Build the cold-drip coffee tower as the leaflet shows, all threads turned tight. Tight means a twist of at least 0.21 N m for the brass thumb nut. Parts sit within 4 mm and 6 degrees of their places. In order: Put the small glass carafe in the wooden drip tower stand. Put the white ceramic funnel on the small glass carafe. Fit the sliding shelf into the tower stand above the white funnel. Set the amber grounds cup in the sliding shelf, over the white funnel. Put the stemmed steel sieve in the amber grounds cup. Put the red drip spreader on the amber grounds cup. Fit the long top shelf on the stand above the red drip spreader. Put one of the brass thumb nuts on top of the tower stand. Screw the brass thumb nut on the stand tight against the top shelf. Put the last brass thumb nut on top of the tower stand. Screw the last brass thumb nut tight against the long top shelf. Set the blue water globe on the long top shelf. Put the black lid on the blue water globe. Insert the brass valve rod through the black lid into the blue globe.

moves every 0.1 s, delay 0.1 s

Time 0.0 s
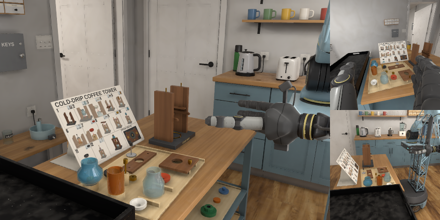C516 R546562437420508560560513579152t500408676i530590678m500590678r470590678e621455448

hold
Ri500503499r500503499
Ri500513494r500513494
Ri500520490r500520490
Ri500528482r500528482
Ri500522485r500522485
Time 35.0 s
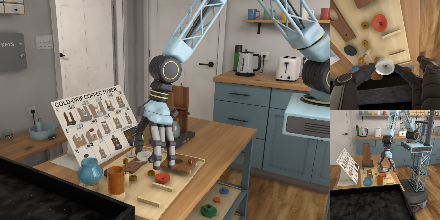C516 R487603473479597487565504424047t500463676i530595676m500534678r470595676e573451517

R511480551503501500500
R511480550503500500500
R512480550503500500500
R512480551503500501500
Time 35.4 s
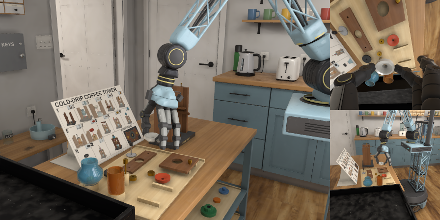C516 R492595495478597491565508424047t500463676i530595677m500534678r470595676e582443528

R512480551503501501500
R512480550503501500500
R511480550503500500500
R511480551503500500500
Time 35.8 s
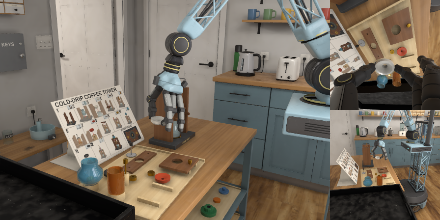C516 R496586516476597494564511424047t500463676i530595677m500534678r470595676e593437537

R512480550503501501500
R512479550503501501500e524490508
R511479550503500501500e523491507
R511480551503500500500
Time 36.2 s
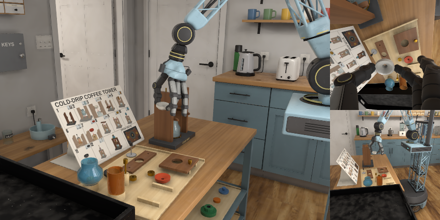C516 R500577538475597498564515424047t500463676i530595677m500534678r470595676e604433543

R512481551503500500500
R512480550503501501500
R512480550503501501500
R512481551503500501500
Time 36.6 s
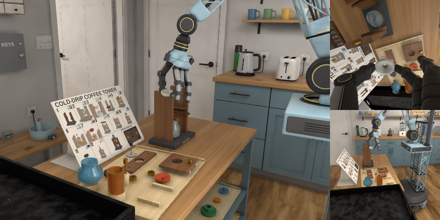C516 R504570557474597501564518425047t500463676i530595677m500534678r470595676e613430547

R511484552503500501500
R511497550503501501500
R511512548503501500500
R510527543503500500500
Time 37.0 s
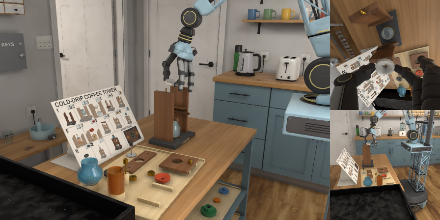C516 R509563581472596506563523426047t500463676i530595677m500534678r470595676e618429551

R508536537
R506539522502500501500
R502539509
R500537500e478512508
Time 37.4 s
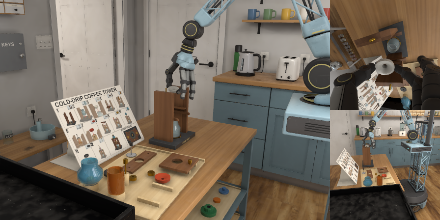C516 R512577597472596508563525426047t500463676i530595677m500534678r470595676e612433561

R500536499e477512507
R500531499
R501524500
R501513500
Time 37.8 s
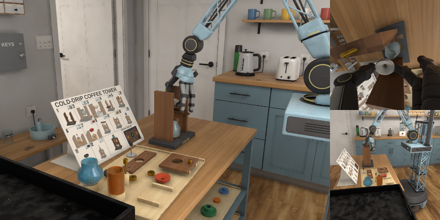C516 R512592597471595509563526426047t500463676i530595677m500534678r470595676e603438565

hold
hold
hold
R500500500
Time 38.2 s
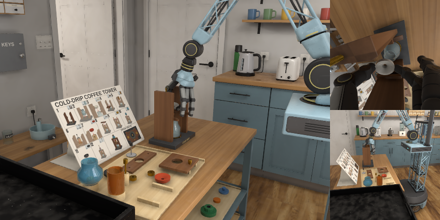C516 R512596597471595509563526426047t500463676i530595677m500534678r470595676e601440566

R500501500
R500503499
R499505499
R500506500
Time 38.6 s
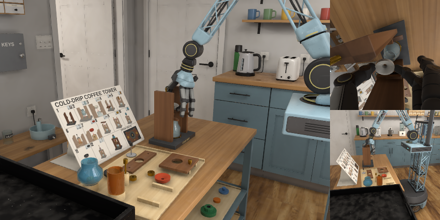C516 R512596597471595509563526426047t500463676i530595677m500534678r470595676e600440566

R500505500
R500505500
R500505500
R500506500
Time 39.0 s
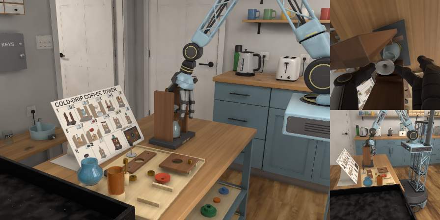C516 R512599597471595509563526426047t500463676i530595677m500534678r470595676e599441567

R500505500
R500505500
R500505500
R501505500
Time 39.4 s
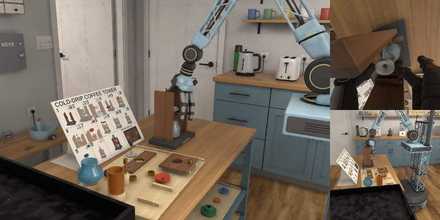C516 R512601597471595509563526426047t500463676i530595677m500534678r470595676e597442568

R500505500
R500505500
R500506500
R500506499
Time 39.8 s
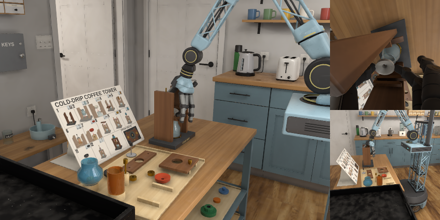C516 R512603597471595509563526426047t500463676i530595677m500534678r470595676e596443568

R500505499
R500505500
R501505501
R501505501
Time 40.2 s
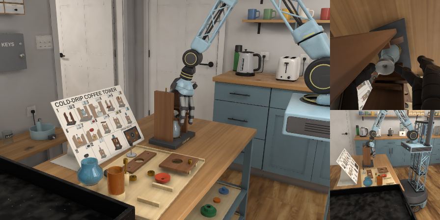C516 R512606597471595509563526426047t500463676i530595677m500534678r470595676e594444569

R500505500
R500505500
R500506500
R500506500
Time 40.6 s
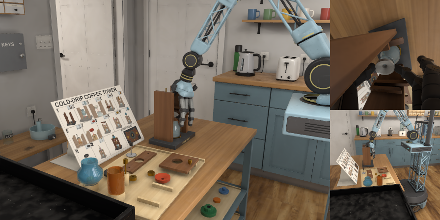C516 R512608597471595509563526426047t500463676i530595677m500534678r470595676e593445569

R500505500
R500505500
R501505500
R500505500
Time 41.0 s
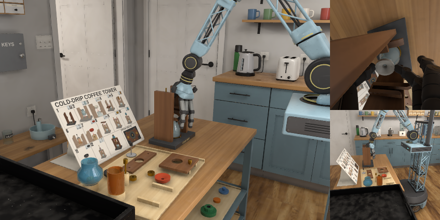C516 R512610597471595509563526426047t500463676i530595677m500533677r470595676e591447570

R500499500
hold
hold
hold
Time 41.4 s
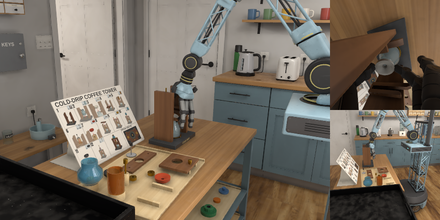C516 R512610597471595509563526426047t500463676i530595677m500533677r470595676e591447570

hold
hold
Rt500506499m500493499
R500499500t500501500m500499500
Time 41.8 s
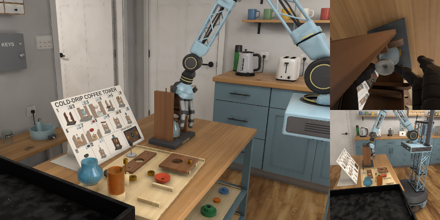C516 R512610597471595509563526426047t500463676i530595677m500533677r470595676e591447570

R500498500t500499500m500501500
R500497500t500499500
R500490500t500499500m500500499
R500483500t500498500m500500499
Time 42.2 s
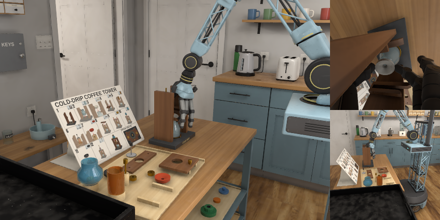C516 R512609597471595509563526426051t500461676i530595677m500535678r470595676e591446570

R501480500t500494500i500502499m500505500r500502499
R500483500t500492500i500516491m500509501r500515492
R500490500t500494500i500517491m500508501r500520489
Rt500497500i500516490m500504501r500517490
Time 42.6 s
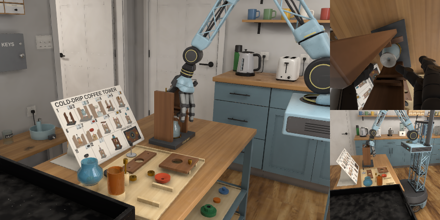C516 R512602597471595509563526426062t500456676i530602673m500541678r470602672e596443568

Ri500516489m500501500r500514490
Ri500513490r500512491
R500498500t500502500i500511491m500498500r500510492
R500489500t500505500i500504496m500495500
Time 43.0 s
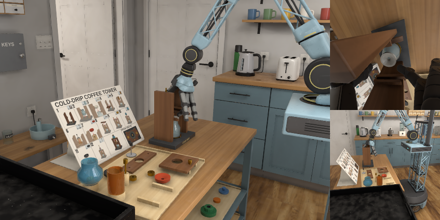C516 R512601597471595509563526426066t500454676i530622660m500543678r470622660e597442568

R500478500t500509500m500491500
R500470500t500511500m500489500
R500466500t500503499i500503497m500497499
R500464500t500506499i500502498m500492498r500501499
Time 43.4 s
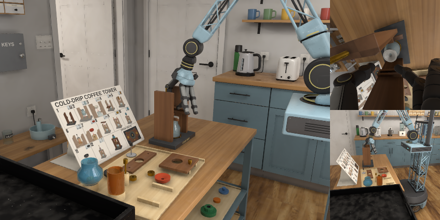C516 R512592597471595509563526426048t500463676i530620661m500534678r470621660e602439566

R500463500t500502500i500504496m500498500r500503497
R500464499500501500500t500501500m500499500e518488485
R500465497499503499500t500504499i500503497m500495499r500502498e515489482
R501471489499510499500t500502500i500505495m500499500r500504496
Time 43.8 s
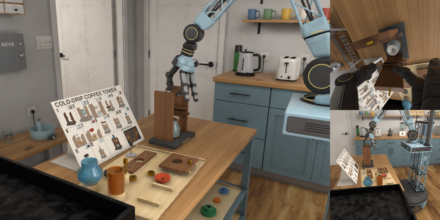C516 R512576596471595509562526426043t500465676i530619662m500532677r470620661e612433561

R502478481499518498500t500503500i500505496m500497500r500504496
R502485475499522497500t500500501i500506494m500502502r500505495
R502493473499525497500t500502500i500505495m500497500r500505496
R503501473498526497500t500500501i500505496m500501501r500503497
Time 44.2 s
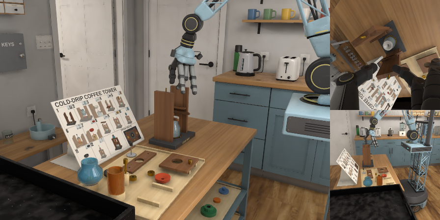C516 R513568588477596514541523412040t500467676i530621661m500530678r470619662e615429550

R503508471498527497500m500501500r500503497
R504514469498529497500r500505496
R504518467497531498500i500504496r500503497
R504522466497533498500
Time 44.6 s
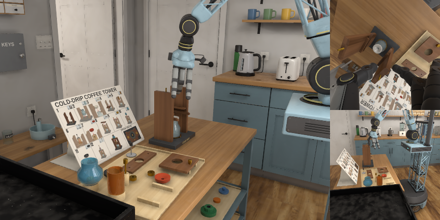C516 R515572576487597519503520402040t500467676i530623659m500530678r470620661e611430542

R505526465496534498500r500505496
R504530463496535499500i500504496r500503497
R505531462496536499500i500503497r500506495
R506531462495537500500
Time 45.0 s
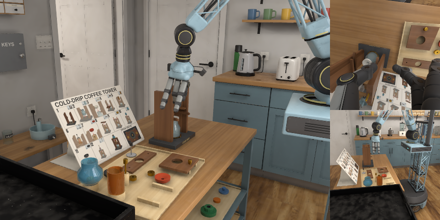C516 R518583561498598518455515412040t500467676i530622660m500531678r470620661e601433536

R505532462495537501500
R505532463496537501500
R505532463496537502500i500503497
R506532462496537503500
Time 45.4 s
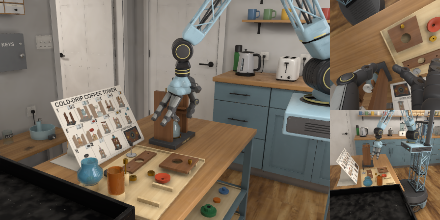C516 R520595547505599512419511442040t500467676i530621660m500531678r470624658e591438529

R507531462496536503500e482512479
R506531462497536503500i500503497
R506531463497536504500
R506529466498534504500i500503497
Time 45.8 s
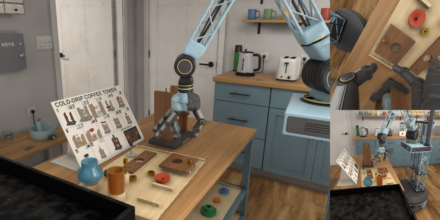C516 R523610528505600503400505499040t500467676i530619662m500531678r470624657e583443520

R506525470498530504500i500503497
R505520475499523503500i500503497
R503514483499516502500i500503497
R501507492499509501500i500503497
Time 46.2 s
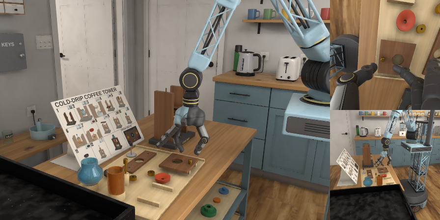C516 R526620516501600501408500538040t500467676i530617663m500531678r470624657e579448510

Ri500504496
hold
R501499500i500506495
hold
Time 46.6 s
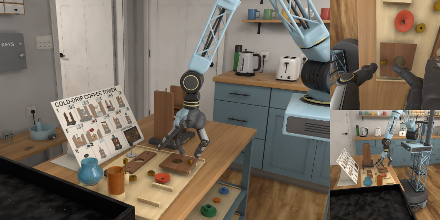C516 R526622515500600500410500543040t500467676i530615665m500531678r470624657e577449509

hold
R501508499t500505499i500508493m500497500
R502517499t500506499i500507494m500495500
R502520499
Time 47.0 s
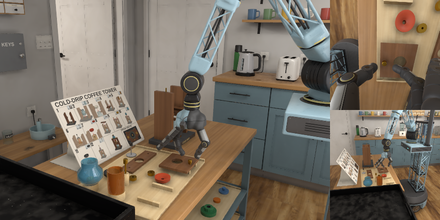C516 R526624515500600500410500543037t500469676i530620661m500529678r470624657e577449509

R501517500500499500500t500505500m500495500
R501509500t500505500m500495500
Rm500495500
Rt500505500m500495500
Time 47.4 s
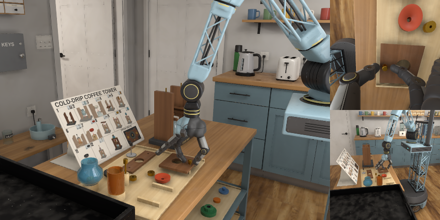C516 R527630515500600500409500542025t500475676i530625657m500524678r470624657e572454509

Rt500504500m500495500
Rt500504500m500495500
Rt500504500m500495500
R500500500t500504500m500495500
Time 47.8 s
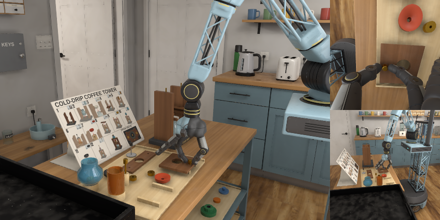C516 R527630515500600500409500542015t500479676i530625657m500518678r470624657e572454509

Rt500504500m500499500
Rt500504498i500499500m500493497
Rt500513494i500496503m500478490r500497503
Rt500521490i500493506m500465482r500493506
Rt500523489i500492506m500463480r500491508
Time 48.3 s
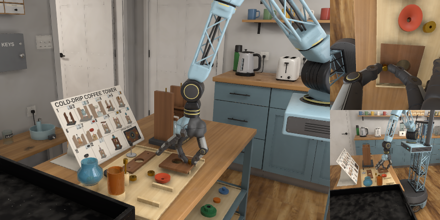C516 R527630515500600500409500542011t500482675i530623658m500516678r470624658e572454509

Rt500523489i500492506m500464480r500492507
Ri500492506r500492506
R500498500i500492505r500493505
R500489501i500492505r500494504
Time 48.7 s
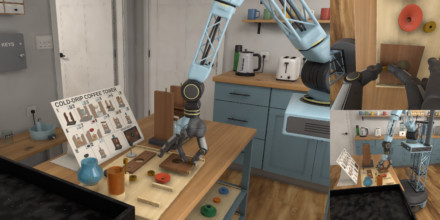C516 R527630515500600500409500542009t500482675i530614665m500514677r470614666e572454509

R501477503i500492505r500494504
R504465511500501500500i500492505r500495503
R507458519i500492505r500496502
R509455527500501500500i500492504r500497502
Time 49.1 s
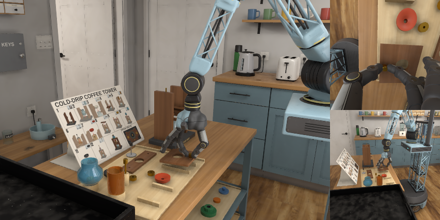C516 R527621516500600500409500542008t500483675i530604672m500515678r470607671e578448510

R510454531r500496502
R510454532500501500500
R510454532i500497501r500498501
R510454532501501499500r500498501
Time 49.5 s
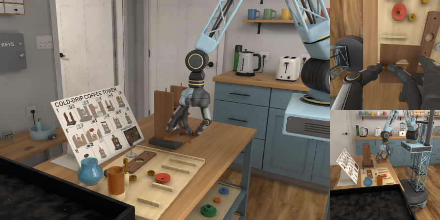C516 R531602529499600499410500544008t500483675i530597676m500515678r470602674e595436518

R510454532501501499500
R510455533
R511457535500501500500
R513466541500502500500r500498501
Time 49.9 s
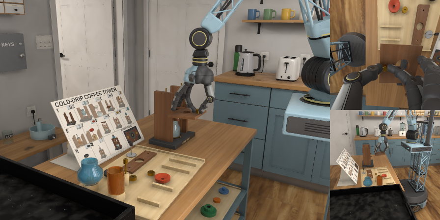C516 R535582542500600500411500545008t500483675i530594676m500515678r470600674e612428524

R516476547501502499500
R517486551501502499500
R516493551
R515507547500502500500e490503508
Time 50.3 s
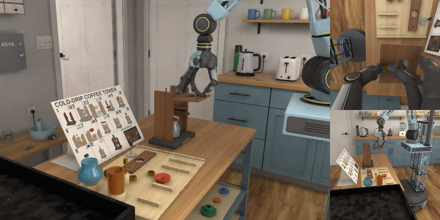C516 R541571562500600500412500547008t500483675i530594676m500515678r470599675e622425530

R512521538
R507532522
R503536509
R501537501
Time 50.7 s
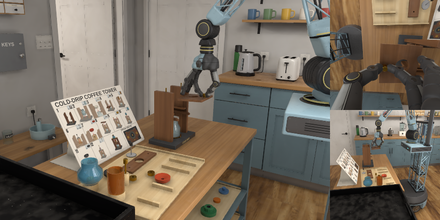C516 R546578578500600499413500549008t500483675i530594676m500515678r470599675e615428533

R500536499501500500500
R500531500
R500524500
R501513500
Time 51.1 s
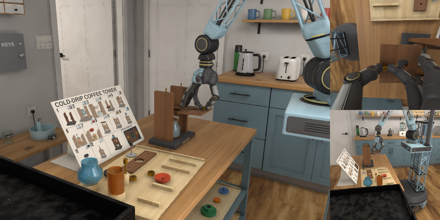C516 R546592578500600499413501549008t500483675i530594676m500515678r470599675e602433536

hold
hold
hold
R499503500501500502500
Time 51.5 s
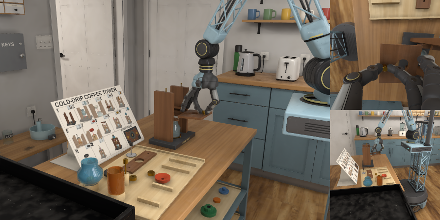C516 R546597578500600500413500549008t500483675i530594676m500515678r470599675e599434537

R498506499503500504500
R498507500503500505500
R498506500502500504500
R497504502
